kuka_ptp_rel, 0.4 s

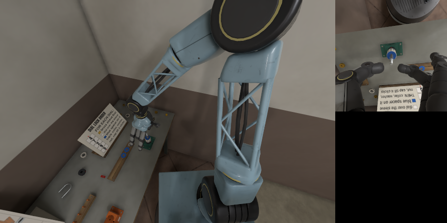R joints -3 22 44 129 -27 37 -82, 425 315 144, 2 0 -100, -86 52 -2, 31, tips 0 -29 158, 30 104 171, 0 26 160, -30 105 171. Torso joints 452. Base. Camera 17 200 819, 64 -3 -76, -4 -100 0

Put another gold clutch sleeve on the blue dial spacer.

PTP_REL {A1 -2.74, A2 -6.71, A3 -3.90, A4 -7.50, A5 12.06, A6 8.49, A7 26.48}
GRIP(32.2)
SET_index({index_x 0.0, index_y 12.2, index_z -9.0})
SET_ring({ring_x 0.0, ring_y 11.5, ring_z -8.5})
